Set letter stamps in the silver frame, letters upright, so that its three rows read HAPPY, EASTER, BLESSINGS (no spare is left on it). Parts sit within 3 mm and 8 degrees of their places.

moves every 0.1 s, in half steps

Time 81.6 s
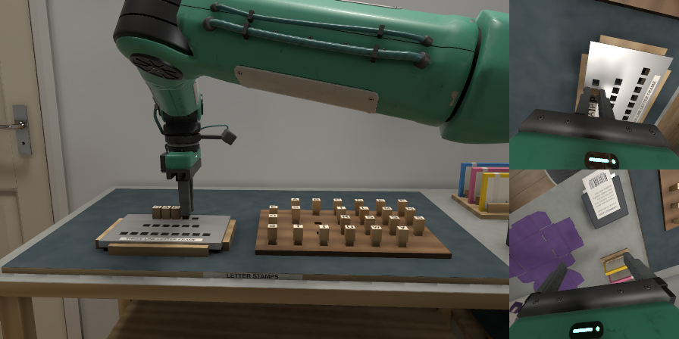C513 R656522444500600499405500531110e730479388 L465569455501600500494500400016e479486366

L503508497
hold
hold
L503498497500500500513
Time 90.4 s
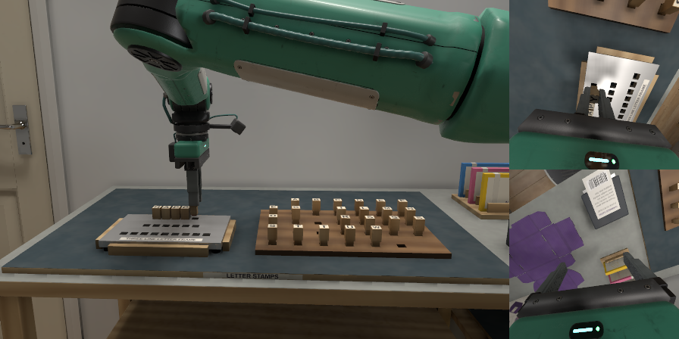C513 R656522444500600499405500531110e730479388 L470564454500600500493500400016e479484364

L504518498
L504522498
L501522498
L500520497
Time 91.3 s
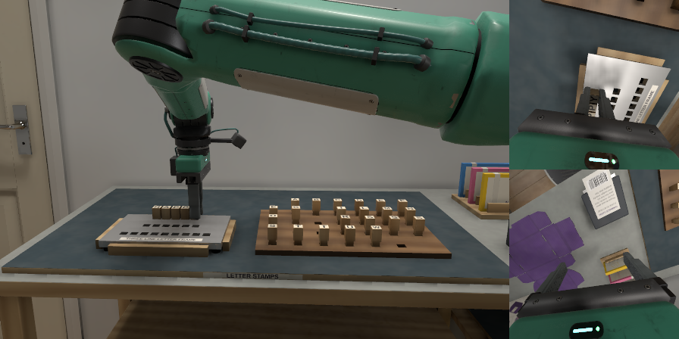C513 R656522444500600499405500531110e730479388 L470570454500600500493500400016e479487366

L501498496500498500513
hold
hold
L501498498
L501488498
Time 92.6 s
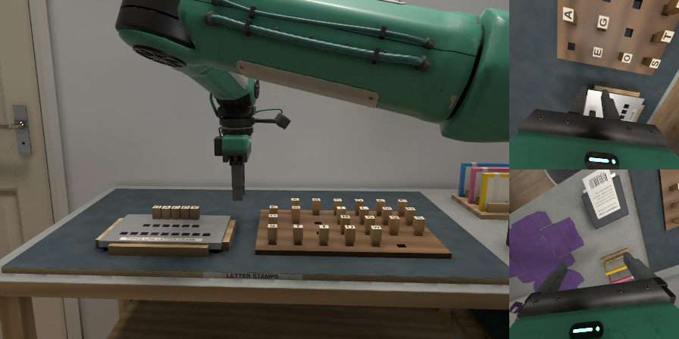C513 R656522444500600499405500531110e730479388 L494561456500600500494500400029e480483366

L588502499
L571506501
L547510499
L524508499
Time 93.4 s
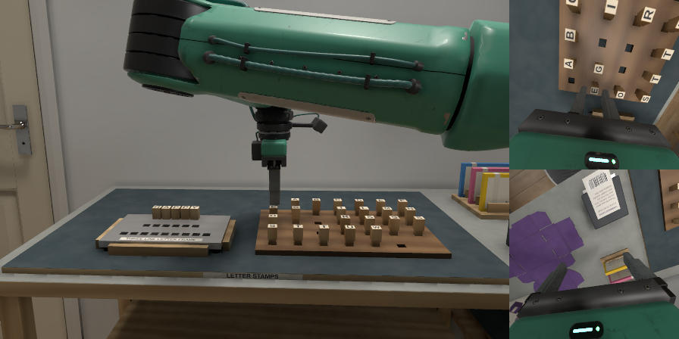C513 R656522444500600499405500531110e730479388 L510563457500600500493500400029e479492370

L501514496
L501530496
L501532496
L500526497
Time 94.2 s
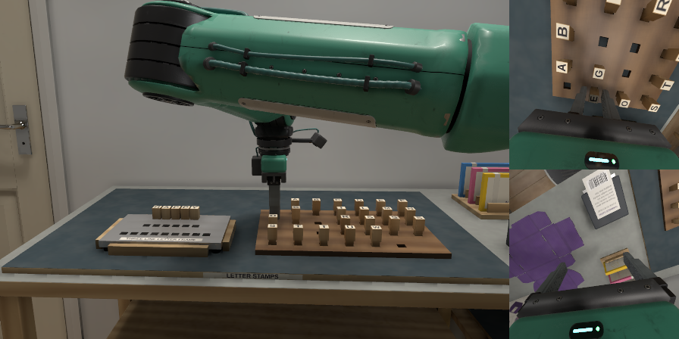C513 R656522444500600499405500531110e730479388 L510571456500600500493500400029e479494371

L501498498500500500471
hold
hold
hold
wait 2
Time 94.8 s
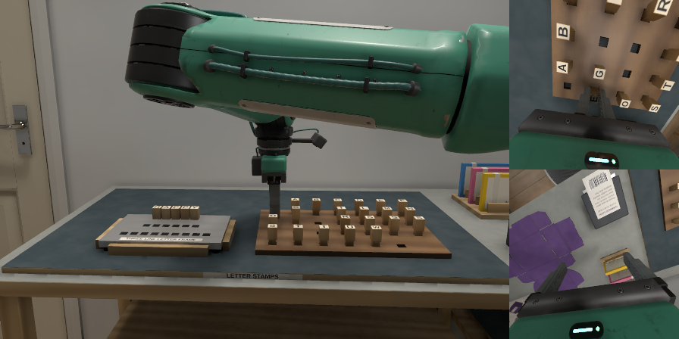C513 R656522444500600499405500531110e730479388 L510571456500600500493500400016e479495371

L500476497
L495452496
L476432491
L452430487
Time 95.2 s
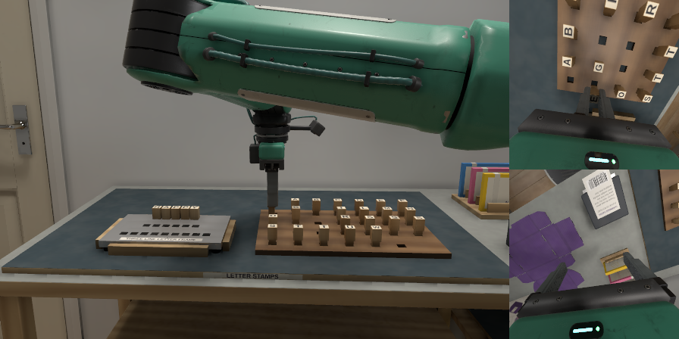C513 R656522444500600499405500531110e730479388 L508563456500600500493500400016e479489369

L424448483
L407474479
L397490479
L394496479
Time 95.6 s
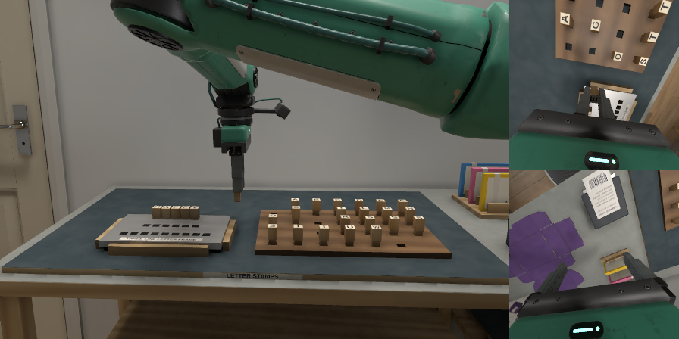C513 R656522444500600499405500531110e730479388 L489556452501600500493500400016e480478362

L394498479
L397498479
L395498477
L397500479
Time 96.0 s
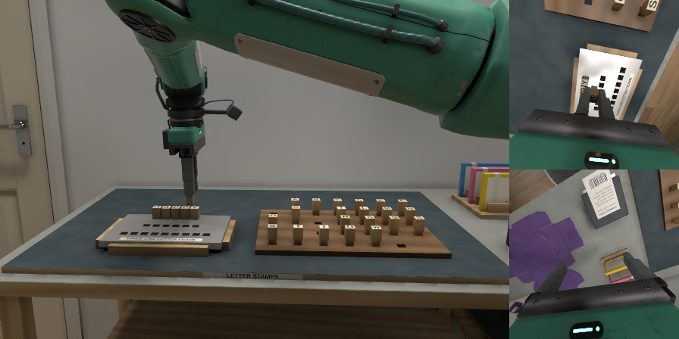C513 R656522444500600499405500531110e730479388 L465556448501600500493500400016e480477359

L404512479
L417526482
L446532487
L477530494
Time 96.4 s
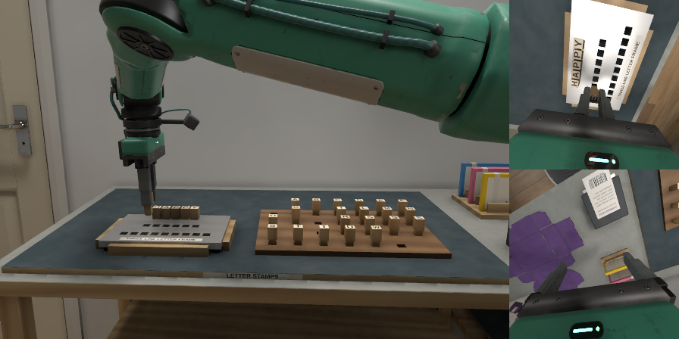C513 R656522444500600499405500531110e730479388 L448561445501600500493500400016e479482360

L495518496
hold
hold
hold
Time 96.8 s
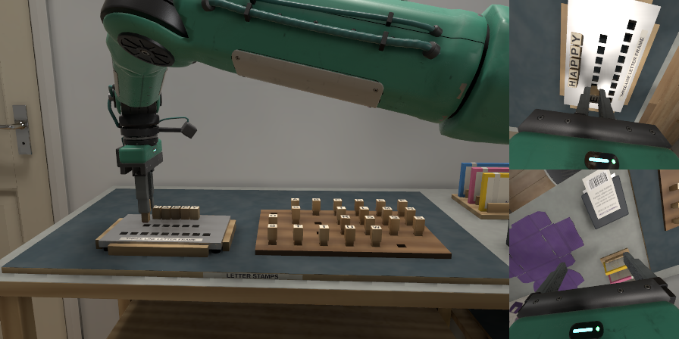C513 R656522444500600499405500531110e730479388 L447564445501600500493500400016e478483360

hold
hold
hold
L503496497
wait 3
L501504498
L503512497
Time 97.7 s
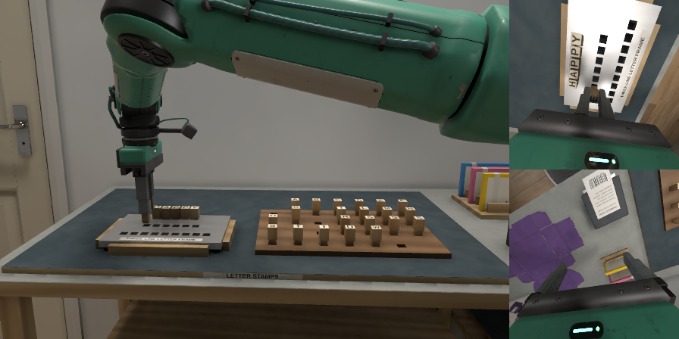C513 R656522444500600499405500531110e730479388 L447564445501600500493500400016e478483361

L503520497
L503524497
L503522497
L501516498
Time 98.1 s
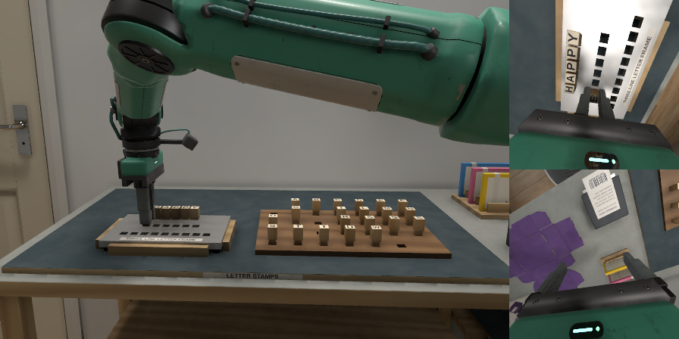C513 R656522444500600499405500531110e730479388 L447570445501600500493500400016e478485361

L501508498
hold
hold
L501498496502500501513
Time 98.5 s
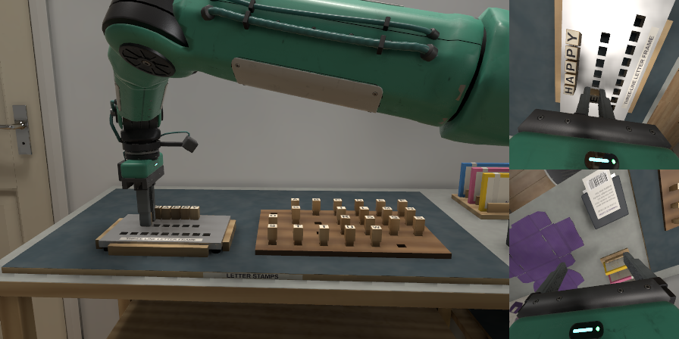C513 R656522444500600499405500531110e730479388 L447570445501600500493500400019e478485362

hold
hold
L501496498
L501486498
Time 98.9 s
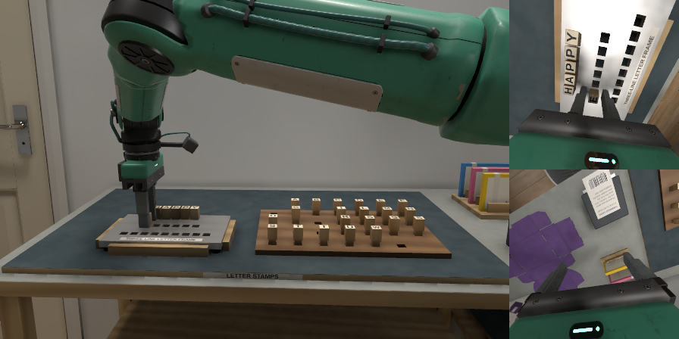C513 R656522444500600499405500531110e730479388 L447570445500600500493500400029e478485361

L501468498
L520454503
L554452513
L582464522
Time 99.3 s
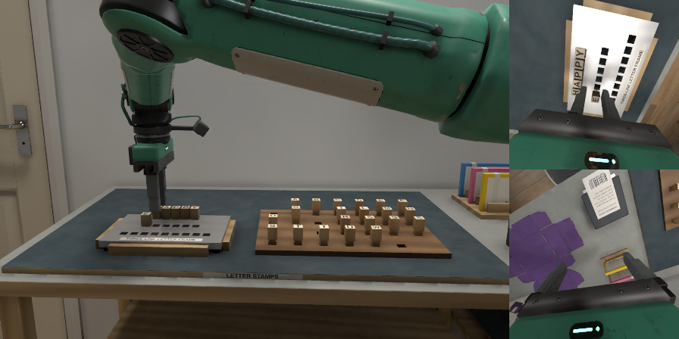C513 R656522444500600499405500531110e730479388 L455562447500600500493500400029e479482360

L594480529e503500515
L599494530e502508522
L600498529
L600498529
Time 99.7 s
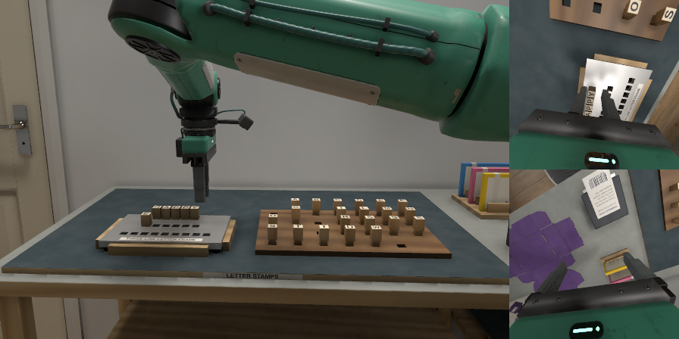C513 R656522444500600499405500531110e730479388 L476561454500600500493500400029e479482363

L600498529
L600496529
L601496530498500499500
L601498530
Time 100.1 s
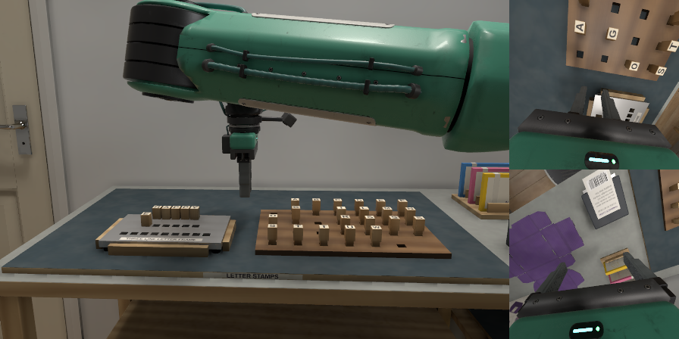C513 R656522444500600499405500531110e730479388 L498561461500600499493499400029e479493369

L597500529
L593500528
L591500527
L579504523503500500500
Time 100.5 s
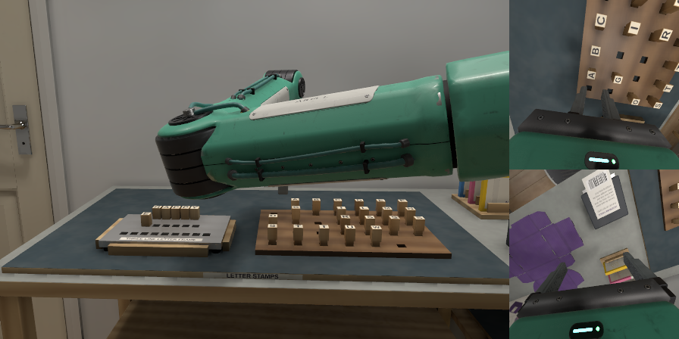C513 R656522444500600499405500531110e730479388 L517562468500600500494500400029e484524381

L554510515
L529510505
hold
hold
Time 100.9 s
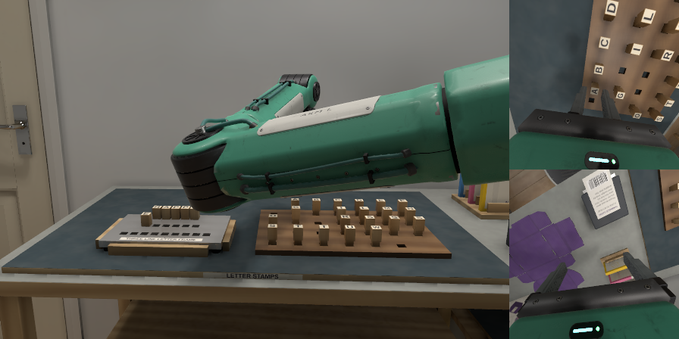C513 R656522444500600499405500531110e730479388 L523564470500600500494500400029e488530386

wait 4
L500498497
hold
hold
hold
L501514496
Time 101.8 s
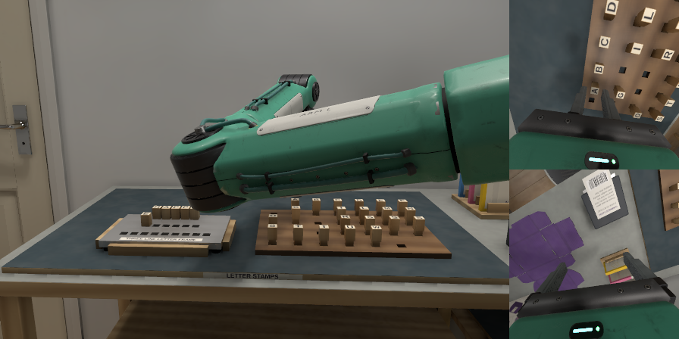C513 R656522444500600499405500531110e730479388 L523564470500600500494500400029e488530386

L499528494
L498532496
L500526497
L503516497
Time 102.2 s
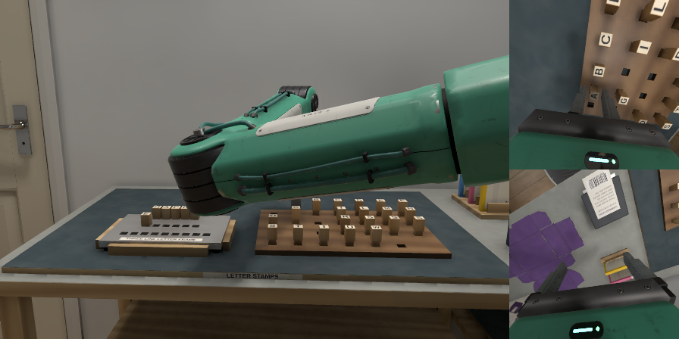C513 R656522444500600499405500531110e730479388 L522570469500600500494500400029e488531384

L503506497
hold
hold
L500496497500500500471
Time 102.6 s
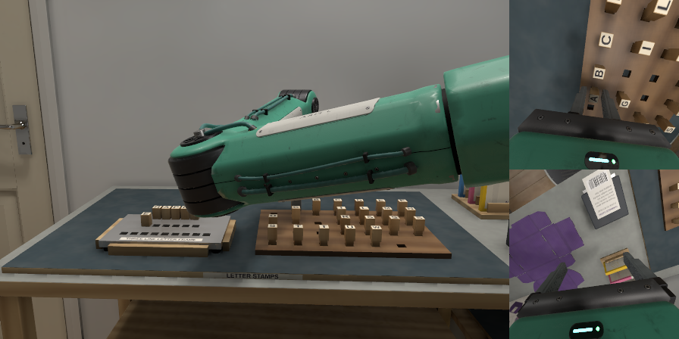C513 R656522444500600499405500531110e730479388 L522571469500600500494500400029e488531384

hold
hold
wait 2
L503498497
hold
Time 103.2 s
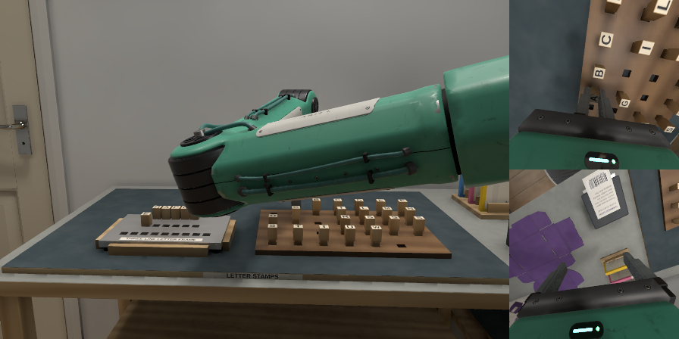C513 R656522444500600499405500531110e730479388 L522571469500600500494500400016e488531384

hold
L500476497
L498454496
L480434489
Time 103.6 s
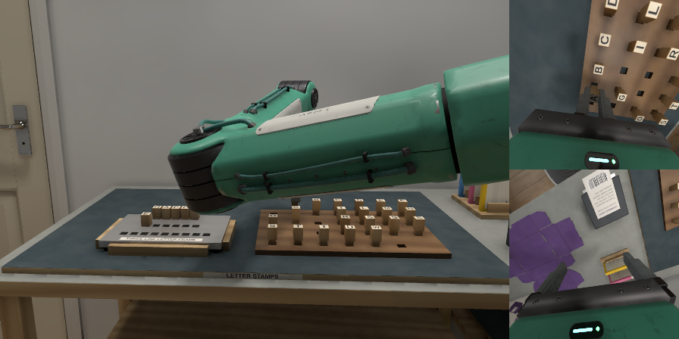C513 R656522444500600499405500531110e730479388 L522565469500600500494500400016e487530384

L457428481
L426446471e466424460
L409472463e459382442
L405488462e469344442
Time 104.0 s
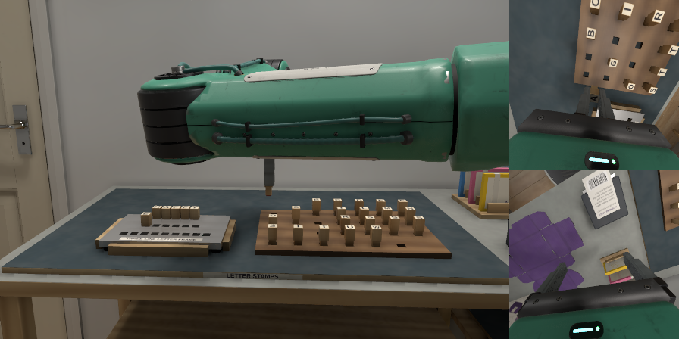C513 R656522444500600499405500531110e730479388 L505556463500600500493500400016e480512375

L406494463500500500500
L402494462
L400498461
L400498461
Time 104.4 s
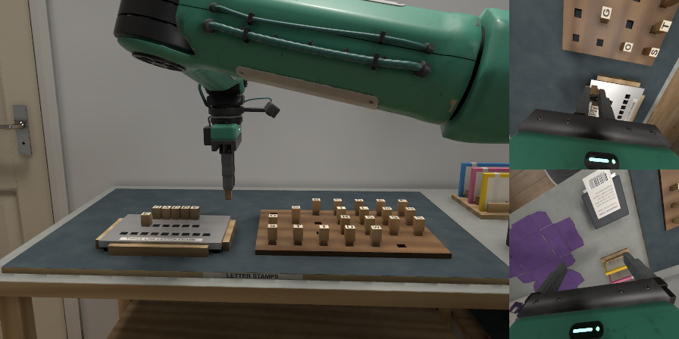C513 R657522444500600499405500531110e730479388 L484556456501600500494500400016e479484365

L400498461
L400498461
L402500462
L408510465
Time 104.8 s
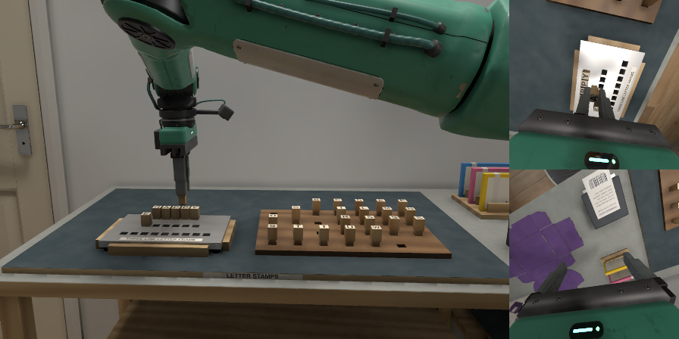C513 R656522444500600499405500531110e730479388 L462556448501600500494500400016e479478359

L418522468
L446530477
L476532488
L494520495
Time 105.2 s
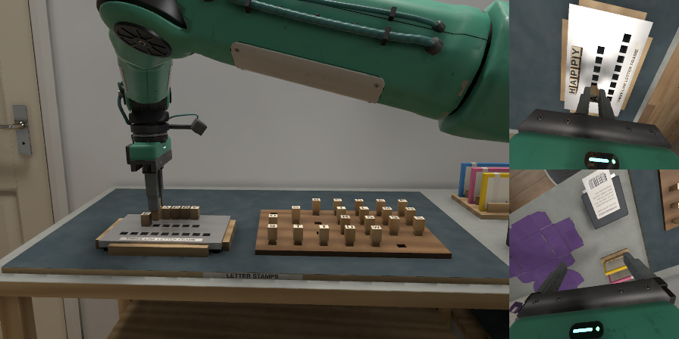C513 R656522444500600499405500531110e730479388 L452563444501600500494500400016e479480359

hold
hold
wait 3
L504498498
hold
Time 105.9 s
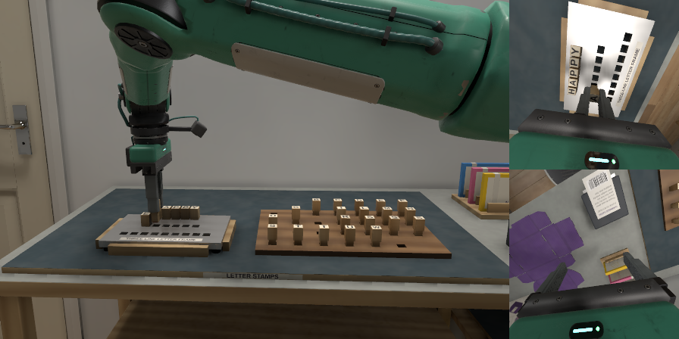C513 R656522444500600499405500531110e730479388 L452563444501600500494500400016e479481359

hold
hold
L500504497
L500512497
L501520498
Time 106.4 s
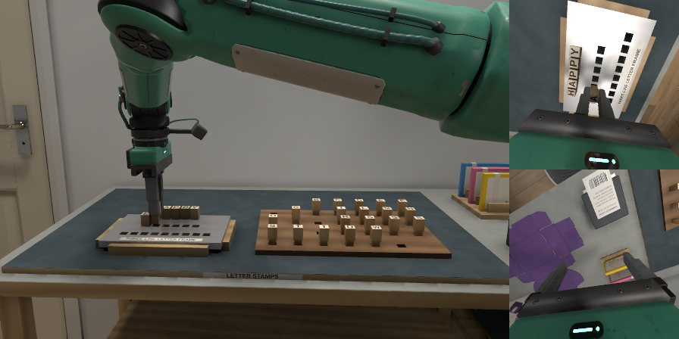C513 R656522444500600499405500531110e730479388 L452565444501600500494500400016e478481359

L501524498
L501522498
L503516497
L503508497
